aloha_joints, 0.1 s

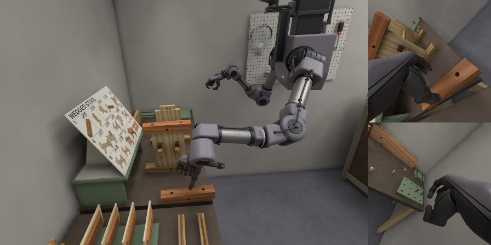R joints 6 17 135 6 -86 6, 484 -338 1031, 30 -15 -94, 96 3 29, 8, tips 15 30 108, 22 63 110, 5 43 74, -11 40 66, -27 38 59. L joints 23 49 69 82 -84 -94, 505 547 887, 26 7 -96, -28 96 -1, 66, tips 15 -6 124, 24 -87 126, 5 -87 125, -14 -87 121, -37 -87 110. Torso joints 624. Base. Camera 376 1158 1416, 20 -89 -40, -98 -20 -5
[0.408, 0.855, 1.198, 1.430, -1.471, -1.639, 0.68, 0.015, -0.006, 0.124, 0.024, -0.087, 0.126, 0.005, -0.087, 0.125, -0.014, -0.087, 0.121, -0.037, -0.087, 0.110, 0.098, 0.303, 2.350, 0.104, -1.496, 0.104, 0.08, 0.015, 0.030, 0.108, 0.022, 0.063, 0.110, 0.005, 0.043, 0.074, -0.011, 0.040, 0.066, -0.027, 0.038, 0.059, 0.624, 0.000, 0.000, 0.000]

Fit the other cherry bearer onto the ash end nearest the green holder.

[0.378, 0.860, 1.175, 1.441, -1.445, -1.664, 0.69, 0.015, -0.006, 0.124, 0.024, -0.087, 0.126, 0.005, -0.088, 0.125, -0.014, -0.087, 0.121, -0.036, -0.087, 0.110, 0.099, 0.302, 2.349, 0.102, -1.496, 0.102, 0.09, 0.015, 0.030, 0.108, 0.023, 0.063, 0.110, 0.005, 0.043, 0.074, -0.011, 0.040, 0.066, -0.027, 0.038, 0.059, 0.624, 0.000, 0.000, 0.000]
